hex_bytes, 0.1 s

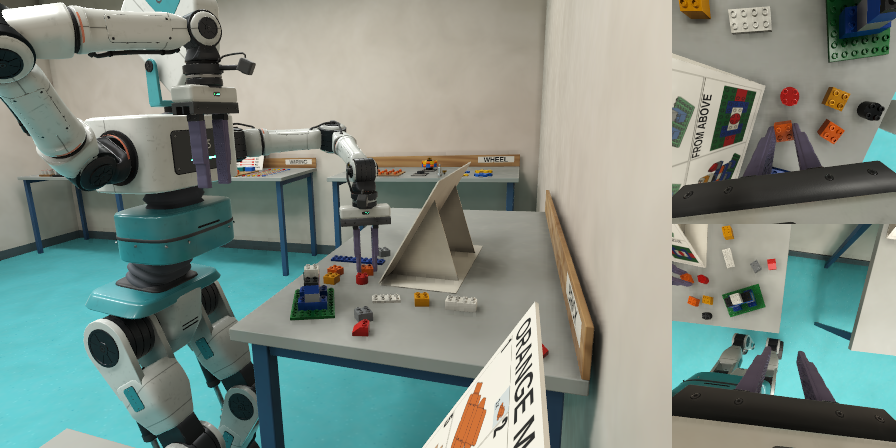R -230 98 850, 0 100 0, -39 0 -92, 48. L 64 388 1171, 0 100 0, -100 0 -3, 30. Base. Camera 411, -1 22 97, 100 5 0

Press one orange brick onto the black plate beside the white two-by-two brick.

800800800800800800A0586C866767800800800FFF800800800
